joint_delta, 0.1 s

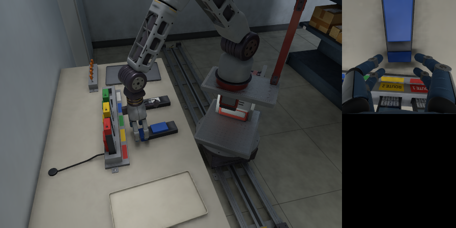R joints 29 38 108 0 35 -73, 757 -264 40, -1 0 -100, 72 69 -1, 69, tips 18 -42 147, 18 42 147, -18 42 147, -18 -42 147. Torso joints 389. Base. Camera 1335 142 744, -68 -31 -66, -42 91 0

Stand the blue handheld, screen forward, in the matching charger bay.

R501521495500484504501t500500500i500500500m500500500r500500500 B500500500
